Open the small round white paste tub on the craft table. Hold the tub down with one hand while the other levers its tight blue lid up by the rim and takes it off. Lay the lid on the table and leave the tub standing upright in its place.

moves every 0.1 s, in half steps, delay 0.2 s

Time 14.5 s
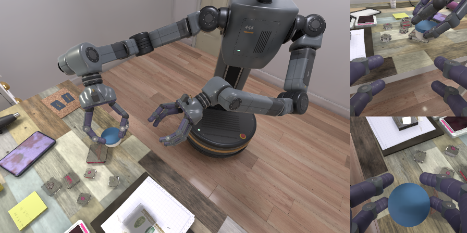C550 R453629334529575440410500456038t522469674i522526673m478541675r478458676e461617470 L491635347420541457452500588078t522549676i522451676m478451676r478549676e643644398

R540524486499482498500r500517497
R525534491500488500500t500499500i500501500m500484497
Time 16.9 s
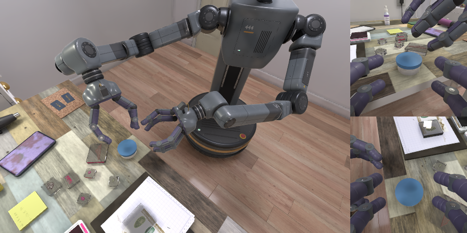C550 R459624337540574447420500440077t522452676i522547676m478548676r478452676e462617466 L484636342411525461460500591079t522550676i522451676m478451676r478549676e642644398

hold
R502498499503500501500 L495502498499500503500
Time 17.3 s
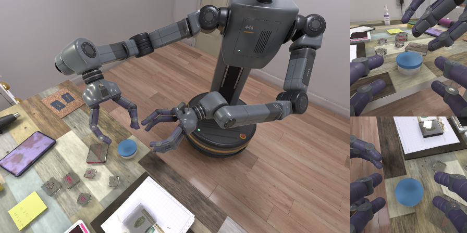C550 R459624337540575447420500440080t522450676i522549676m478550676r478450676e462617465 L484636342411524461460500591079t522550676i522451676m478451676r478549676e642644398

R507484492515500510500 L457514482497500508500
R510490488516500514500 L452516482496500509500
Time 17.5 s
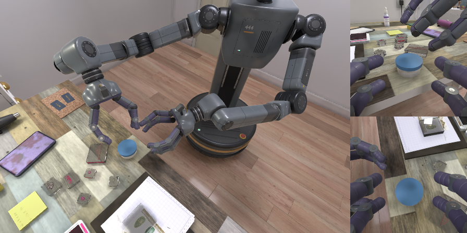C550 R459623337538577449420500440080t522450676i522549676m478550676r478450676e462616464 L481637341411522461460500591079t522550676i522451676m478451676r478549676e640643398

R510498485519500515500 L451514480496500509500
R510508485519500515500 L454512481496500509500
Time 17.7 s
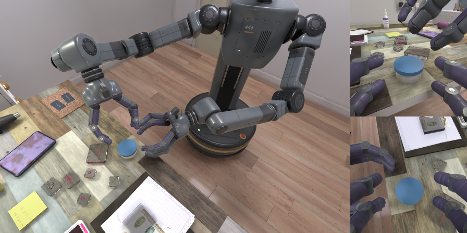C550 R460622336535582454420500439080t522450676i522549676m478550676r478450676e462614460 L476639339410519461460500592079t522550676i522451676m478451676r478549676e636642398

R510514488519502515500 L459510483496500509500
R509516491516502514500 L468508487497500508500t500492500i500508500m500508500r500492500
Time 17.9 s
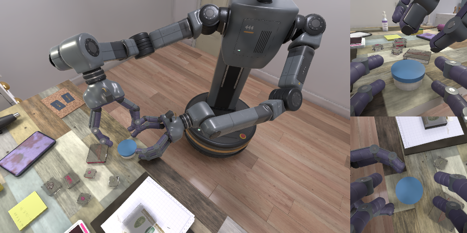C550 R461623334529588462420500439080t522450676i522549676m478550676r478450676e464611452 L469641336409515460460500592079t522550676i522451676m478451676r478549676e629636397

R507514492515500512500 L478504489t500488500i500512500m500512500r500488500
R506512495515500510500 L488502490499498503500t500488500i500512500m500512500r500488500
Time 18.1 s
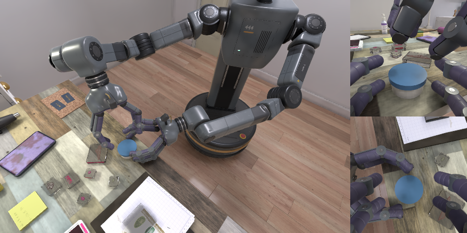C550 R462624333526591466420500440080t522450676i522549676m478550676r478450676e464610450 L466642335409512460460500592079t522549676i522451676m478451676r478549676e627634396

R504510495512500510500 Lt500497500i500502500m500502500r500498500
R504510498508500507500 Lt500493498i500509498m500510498r500490498
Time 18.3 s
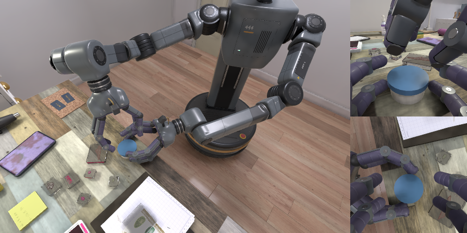C550 R462626333522593472420500440080t522450676i522549676m478550676r478450676e466609447 L464642334409511460460500591062t522541676i522459676m478459676r478541676e625629394

R504506498505500506500 L500502500t500486496i500521494m500522494r500478494
R502504499505500504500 Lt500477493i500534489m500535489r500465489
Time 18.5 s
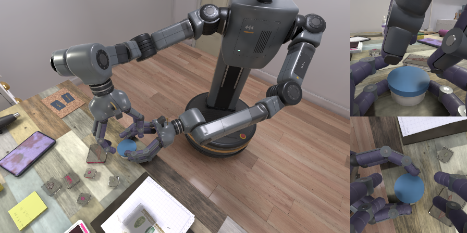C550 R462627333518595476420500440080t522450676i522549676m478550676r478450676e467608444 L463642334409510459459499591057t522538676i522461676m478460676r478540676e624629395

Lt500481494i500529490m500536488r500464488
Lt500492497i500512496m500531490r500469490
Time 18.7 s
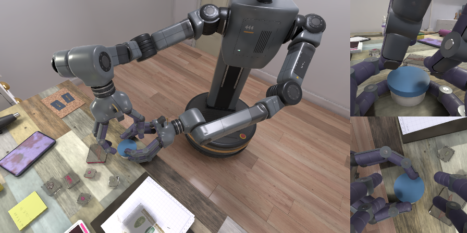C550 R463628332517596478420500440080t522450676i522549676m478550676r478450676e467608443 L463642334409510459459499591034t522528674i522475673m478463675r478537675e624629395

Lt500516506i500476509m500505501r500495501
Lm500506501r500494501
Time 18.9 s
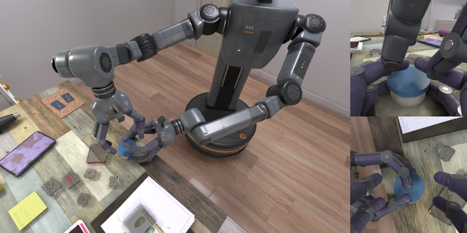C550 R463628332516596478420500440080t522450676i522549676m478550676r478450676e467607443 L463642334409510459459499591002t522515669i522494666m478463675r478537675e623629395

R501506497 Li500478507m500507500
R504518495 Lm500509499r500491499
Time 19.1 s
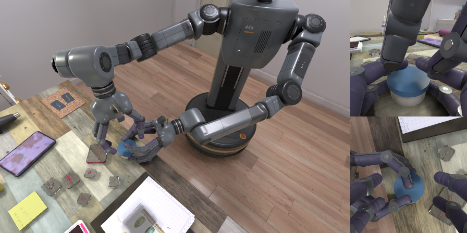C550 R463628332516596478420500440080t522450676i522549676m478550676r478450676e467607443 L463642334409510459459499591023t522524673i522482672m478462676r478538676e623629395

R505530493 Lm500510498r500490498
R506536490 Lm500511498r500489498
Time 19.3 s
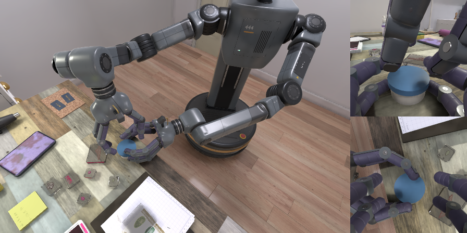C550 R463629332516596478420500440080t522450676i522549676m478550676r478450676e467607443 L463642334409510459459499591044t522532676i522469676m478462677r478538677e624629395

R507538492 Lm500512498r500488498
R507538492 Lm500513498r500487498
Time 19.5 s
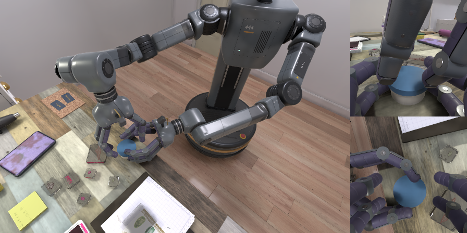C550 R463633331516596478420500440080t522450676i522549676m478550676r478450676e467609443 L463642334409510459459499591045t522533676i522468676m478462677r478538677e624629395

R505530493e506518499 Lm500514497r500486497
R504524495 Lm500515497
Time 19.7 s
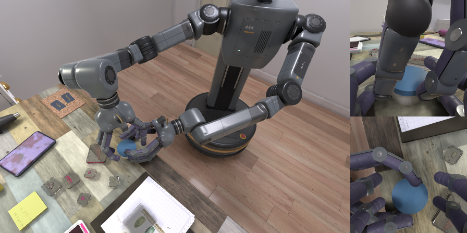C550 R464637330516596478420500440080t522450676i522549676m478550676r478450676e468610443 L463642334409510459459499591045t522533676i522468676m478462677r478538677e624629395

R503514496 Lm500516497r500485497
Lr500484496
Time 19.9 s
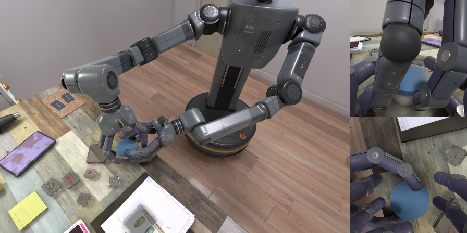C550 R465640330516596478420500440080t522450676i522549676m478550676r478450676e468612443 L463642334409510459459499591045t522533676i522468676m478462677r478538677e624629395

Lm500517496r500483496
Rt500504500i500496500m500496500r500504500 Lm500518496r500482496
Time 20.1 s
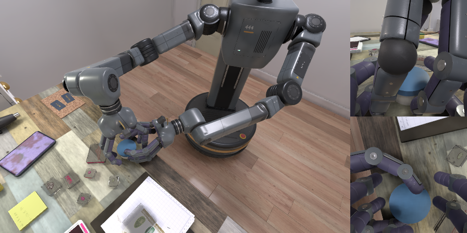C550 R465642329516596478420500440080t522450676i522549676m478550676r478450676e469613443 L463642334409510459459499591045t522533676i522468676m478462677r478538677e624629395

Rt500512500i500488500m500488500r500512500 Lm500519496r500481496
Rt500512500i500488500m500488500r500512500 Lm500520495r500480495
Rt500502500i500499500m500499500r500501500 Lm500521495
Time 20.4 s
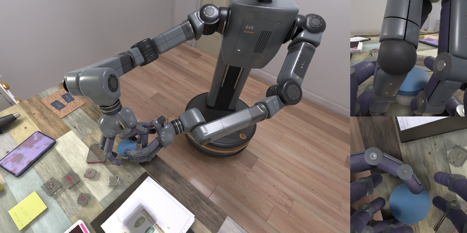C550 R465642329516596478420500440076t522452676i522548676m478548676r478452676e469613443 L463642334409510459459499591045t522533676i522468676m478462677r478537677e623629395

Rt500502499i500494499m500492499r500507499 Lr500479494
Rt500511497i500482496m500478495r500520495 Lm500522494r500478494
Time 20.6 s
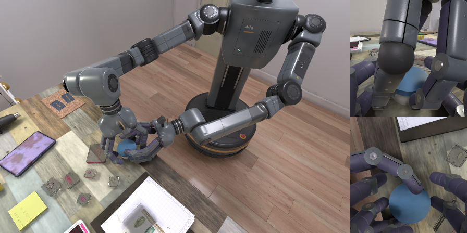C550 R465642329516596478420500440062t522460676i522541676m478544676r478458676e469613443 L463642334409510459459499591045t522533676i522468676m478463677r478537677e623629395

Rt500522494i500468491m500465490r500534490 Lm500523494r500477494
Rt500520494i500471490m500463489r500535489 Lm500524494
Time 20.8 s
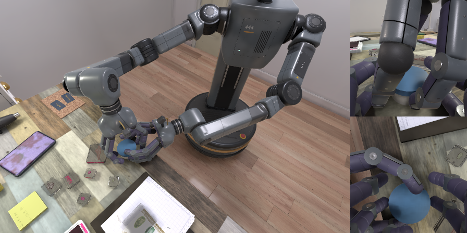C550 R465642329516596478420500440062t522459676i522541676m478544676r478458676e469613443 L463642334409510459459499591045t522533676i522468676m478463677r478537677e624629395

Rt500509497i500486495m500466491r500532491 Lm500525493r500476493
Rt500486505i500522507m500493501r500506501 Lm500526493r500475493
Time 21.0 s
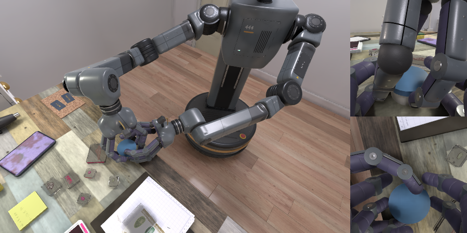C550 R465642329516596478420500440034t522471673i522524672m478542675r478460675e469613443 L463642334409510459459499591045t522533676i522468676m478463677r478537677e624629395

Ri500528508m500492501r500507501
Ri500527507m500490501r500508501 L500502500i500498501m500527492r500474493
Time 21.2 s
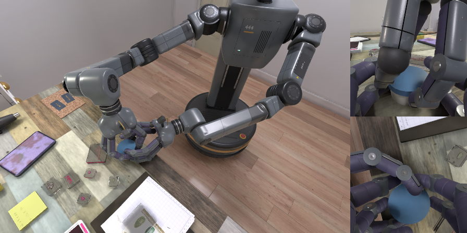C550 R465642329516596478420500440014t522481670i522515669m478541675r478459675e469613443 L463642334409510459459500591044t522533676i522469675m478463677r478537677e624629395

Ri500507501m500488499r500510499 Lm500528492r500473492
Ri500497500m500486499r500511499 L500504500m500529491r500472492
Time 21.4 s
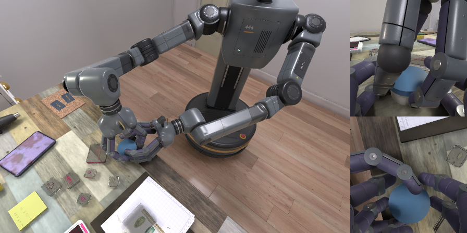C550 R465641329516596478420500440043t522469674i522531675m478543677r478459676e469613443 L463642334409510459459499591045t522533676i522468676m478463677r478537676e624629395

Ri500494499m500485498r500512499
Rm500484497r500513498 Lm500530491r500471492
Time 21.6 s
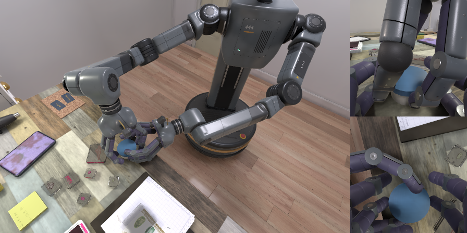C550 R465641329516596478420500440057t522465675i522541677m478543677r478459677e469613443 L463642334409510459459499591046t522533676i522467676m478463677r478537676e624629395

Rm500483496r500515497 L500506500m500531491r500470491
Rm500481496r500516497 Lm500532490
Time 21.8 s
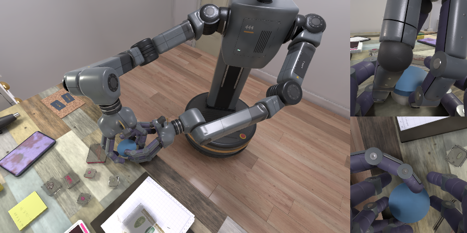C550 R465641329516596478420500440053t522465675i522537677m478542677r478459677e469613443 L463642334409510459459499591046t522533676i522467676m478463677r478537676e624628395

Rm500480496r500517497 Lr500469491
Rm500479496 Lm500533489r500468490
Rm500478495r500518496 Lm500534489
Rm500477495r500519496 Lr500467489
Rm500475494r500520495 Lm500535488r500466489
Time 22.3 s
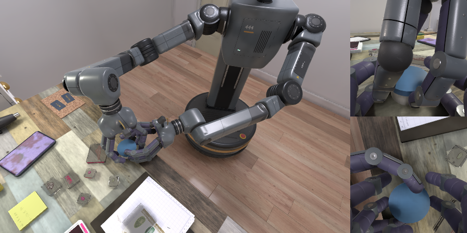C550 R465641329516596478420500440052t522465675i522536676m478542677r478459677e469613443 L463642334409510459459499591046t522533676i522467676m478463676r478537676e624628395

Rm500474494r500521495 Lm500536488
R502500499498500501500m500473494r500522495 L500508500r500465488
R503498501496500502500m500472493r500523494 Lm500537487r500464488
R503496501497500504500m500471493r500524494 L500510500m500538487
R503494501496500505500m500470492r500525494 Lm500538486r500463487
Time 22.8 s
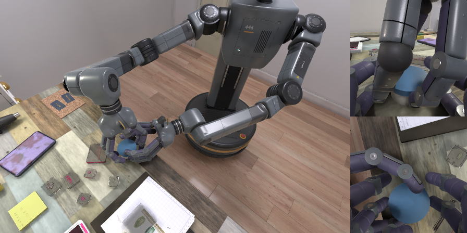C550 R465641329516596477420499440052t522465675i522536676m478542677r478459677e468613444 L463642334409510459459499591046t522533676i522467676m478463676r478537676e624628395

R500492500496500505500m500469492r500526494 Lm500539486
R500490500496500505500m500468491r500527493 L500512500m500540486r500462487
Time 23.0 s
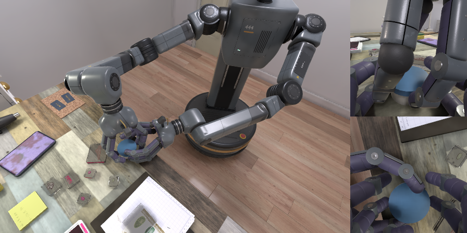C550 R465641329515596477420498440052t522465675i522536676m478542677r478460676e468613444 L463642334409510459459500591046t522533676i522467676m478463676r478537676e624628395

R500492500497502506500m500467491 Lm500540485r500461486
R500496500m500466490r500529492 Lm500541485
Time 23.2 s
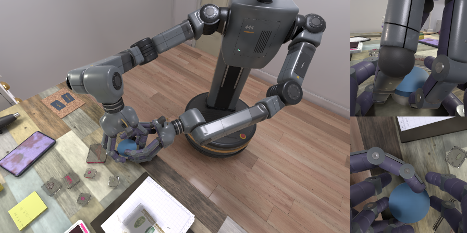C550 R465641329513596475420495440052t522465675i522536676m478542677r478459676e468613445 L463642334409510459459499591046t522533676i522467676m478463676r478537676e624628395

R500496500498500501500m500465490r500530492 Lr500460486
R498494501r500531492 Lm500542484r500459485
